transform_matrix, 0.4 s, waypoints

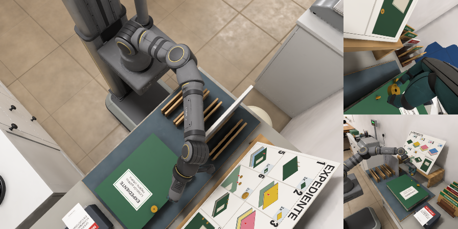R 576 -298 965, -10 -16 -98, 36 -92 11, 11, tips 12 21 105, 13 51 106, 6 38 54. Base. Camera 570 -296 1833, -21 21 -95, 72 70 0
matrix: 0.926 0.363 -0.099 0.576 0.346 -0.925 -0.158 -0.298 -0.149 0.112 -0.982 0.965; gripper: 0.011; thumb: 0.012 0.021 0.105; index: 0.013 0.051 0.106; middle: 0.006 0.038 0.054
base: 0.000 0.000 0.000

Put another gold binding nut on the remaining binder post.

matrix: 0.585 0.811 0.007 0.569 0.798 -0.575 -0.179 -0.321 -0.142 0.110 -0.984 0.955; gripper: 0.000; thumb: 0.013 0.037 0.101; index: 0.016 0.036 0.101; middle: 0.006 0.038 0.053
